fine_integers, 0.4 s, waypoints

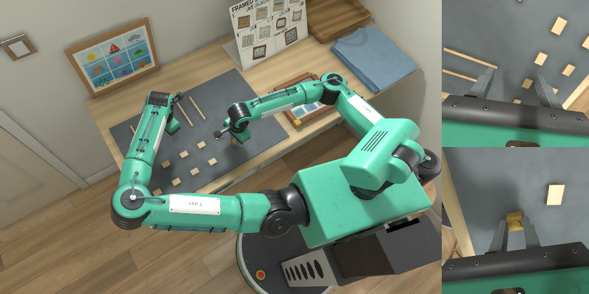R 447 223 37, 0 0 -100, 91 41 0, 25. L 511 483 129, 0 -1 -100, -89 -45 1, 70. Base. Camera -68 481 1188, 39 -15 -91, -29 -96 3
44671,22251,3749,17083,26307,-10,2503,51116,48274,12880,26690,-16375,11,6953,0,0,0

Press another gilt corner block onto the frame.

45240,21632,6113,17079,26308,16,1503,51104,48215,12953,26690,-16376,7,6953,0,25,7
